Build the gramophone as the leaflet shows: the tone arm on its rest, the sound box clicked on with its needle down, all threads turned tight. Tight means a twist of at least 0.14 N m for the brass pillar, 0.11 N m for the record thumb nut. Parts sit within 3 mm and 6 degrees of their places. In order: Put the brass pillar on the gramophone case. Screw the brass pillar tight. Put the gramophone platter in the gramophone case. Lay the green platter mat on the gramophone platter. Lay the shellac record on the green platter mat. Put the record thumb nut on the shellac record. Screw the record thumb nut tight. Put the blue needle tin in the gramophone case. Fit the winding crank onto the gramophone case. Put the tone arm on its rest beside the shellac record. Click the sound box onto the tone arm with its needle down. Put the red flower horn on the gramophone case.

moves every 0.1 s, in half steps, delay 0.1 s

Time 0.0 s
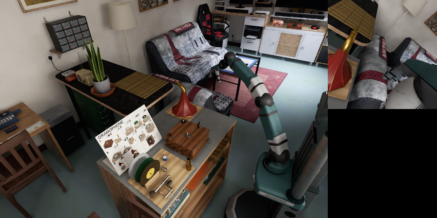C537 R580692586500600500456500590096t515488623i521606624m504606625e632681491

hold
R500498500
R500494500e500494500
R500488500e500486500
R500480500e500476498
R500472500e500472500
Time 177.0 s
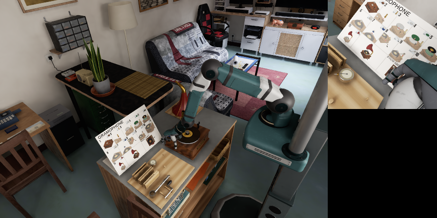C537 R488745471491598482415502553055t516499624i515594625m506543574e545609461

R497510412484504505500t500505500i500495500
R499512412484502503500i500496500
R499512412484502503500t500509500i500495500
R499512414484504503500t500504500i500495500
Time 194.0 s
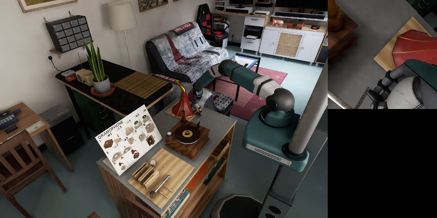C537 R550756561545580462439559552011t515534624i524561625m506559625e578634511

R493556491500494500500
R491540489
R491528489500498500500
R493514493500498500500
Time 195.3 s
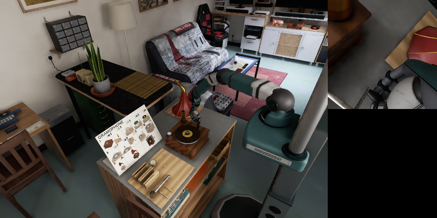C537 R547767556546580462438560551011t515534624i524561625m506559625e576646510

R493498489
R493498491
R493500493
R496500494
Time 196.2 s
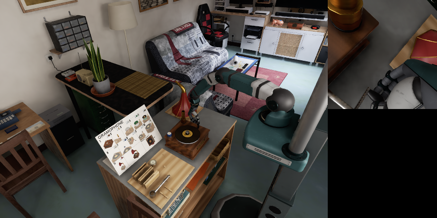C537 R545767553546580461439560551011t515534624i524561625m506559625e574645509

R493502489500508500500t500509498m500494498
R491504487500508500500t500509498i499495499m500495498
R495508486500506500500t500509498i499496499
R501512486502504502500t501508498m500496498
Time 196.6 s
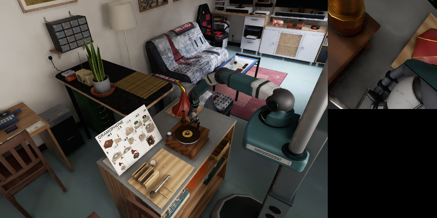C537 R543768551545580460441560554012t514533624i523560625m506559625e573644509

R507514483509502507500i499497499
R509512483517500511500
R511508485519500512500i500497499
R509504487517500513500t501505499i500498500m500496499
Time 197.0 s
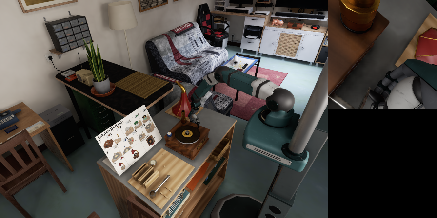C537 R544770549541584464440554558012t514533624i523560625m506560625e572641508

R505502492511500507500t500501500i500499500m500499500
Rt500498500i500501500m500501500
Rt500496500i500503500m500503500
Rt500494500i500505500m500505500
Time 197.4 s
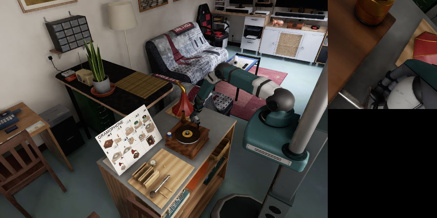C537 R545771547536589471437546562013t514533624i523561625m506561626e573636508

Rt500492500i500508500m500508500
Ri500505500
Rt501497500
hold
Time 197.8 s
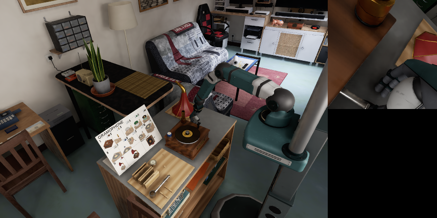C537 R545771547536589471437546562028t514525624i523568625m506569626e573636508

Ri500501500
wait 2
R502492502
R502482502m500499500
R502474504
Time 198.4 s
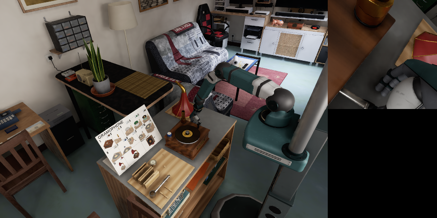C537 R545770547536589471437546562030t515524624i523569625m506570626e573636508

R502470502500502500500t500501500
R504476500502502502500t500505499i500498500m500497499
R506486498t500505500i500496500m500495500
R507492493502502502500i500495500m500496500
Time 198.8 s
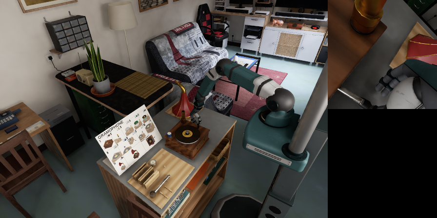C537 R546765547535589471437545563026t515527624i523568625m506568625e573630508

R509492491504502502500t500501500i500499500m500499500
R509492489504502504500t500505499i500497500m500497499
R511494489504502504500t500504500i500495500m500495500
R511492491504502504500
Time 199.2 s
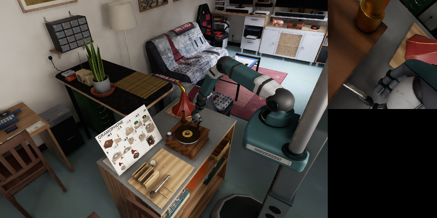C537 R547764546533591473437542565018t515531624i523565625m506564625e574627508

R511494491t500502501i500495500m500495500
R507494491502502502500t500503500i500495500m500495500
R507494491502502502500t500504500i500495500m500495500
R505496494502502502500t500505500i500495500m500495500
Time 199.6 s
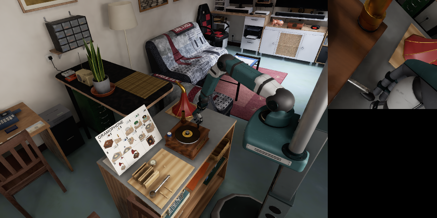C537 R549762544531592475437539567008t515534624i523558626m506557625e575624507

R504498498t500504500i500495500m500495500
Rt500505500i500495500m500495500
Rt500505500m500497500
Rt500502499i500498499m500498499
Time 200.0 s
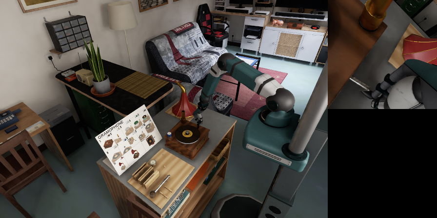C537 R550762543530592476437538568000t515540625i524552626m506551626e575622507

Rt500507497i499495498m500497498
Rt500508497m500496498
R500500498t500504499i500498499m500498499
R498500498
R496500496502498500500
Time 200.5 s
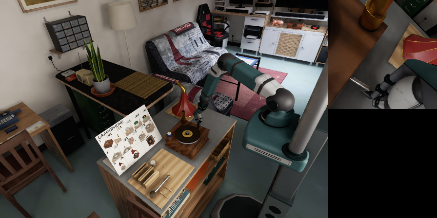C537 R550762543530592476437539568000t515541624i524550625m507550625e575622507

R493500493i499498500
R493500489500498500500
R491500487500496500500
R489500487500496500500
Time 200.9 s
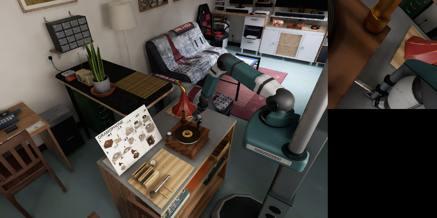C537 R549762541530592476436538567000t515541624i524551626m507550625e574622507

R489500485500496500500
R489500485500496500500
R491500487
R493500491500498500500
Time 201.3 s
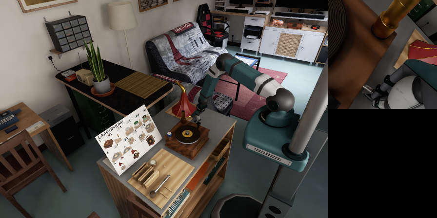C537 R546762539531592478434538565000t515541624i523550625m507550625e572622505

R496500494
R496500496
hold
hold
R502498504
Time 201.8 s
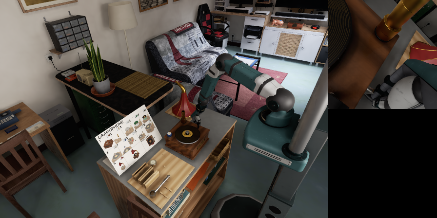C537 R546762538531592478434538565000t515541624i523550625m507550625e571622505

R507494511500502500500
R511488515500504500500
R513484517500504500500
R513478515500504500500t500502500i500500499m500501500
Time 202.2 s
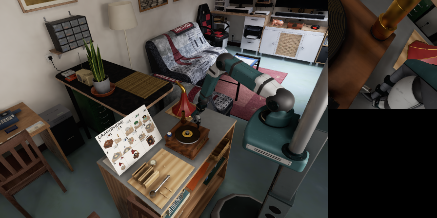C537 R547761540531592477435538566000t515541624i524550626m507550625e573621505

R511470515500504500500t500498500i501507501m500505500
R511462515500504500500t500492500i501510500m500510500
R513460515500504500500t500495500i500506500m500506500
R511460515500504500500t500491500i500508499m500509500
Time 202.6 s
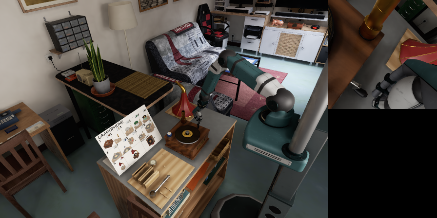C537 R549755543530592477437538568001t515539624i524556626m507555625e575616505

R509466513i500505500m500505500
R507476509498502500500t500494500i500505500m500505500
R504486506
R504494502
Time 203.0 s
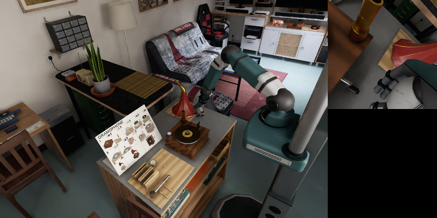C537 R551748545529592476438538569017t515531624i524563625m507563625e578611505

R502498500500500500500
hold
hold
R493486491i500501500m500501500
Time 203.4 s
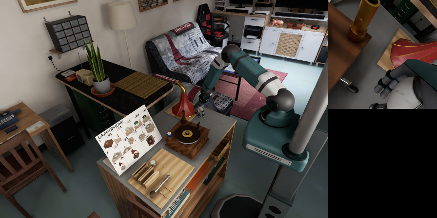C537 R551747545530592476439538569020t515529624i524564625m507564625e578610505

R484468475502496502500t500498500i500502500m500502500
R470444454506492505500
R461430435506490505500t500497500i500503500m500503500
R454440424504486506500i500502500m500502500
